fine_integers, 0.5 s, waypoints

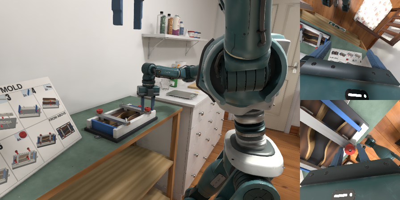R 417 -205 926, 0 1 -100, -82 -57 0, 42. L 332 252 1308, 0 0 -100, 0 100 0, 110. Base. Camera 125 728 1262, 28 -92 -28, -95 -30 4
41676,-20462,92567,-27759,14519,106,4191,33174,25170,130836,-4,31415,-2,11000,0,0,0

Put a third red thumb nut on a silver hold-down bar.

42489,-22969,98304,-29804,9755,142,4191,33173,25172,130846,-5,31414,-2,11000,17,-7,2
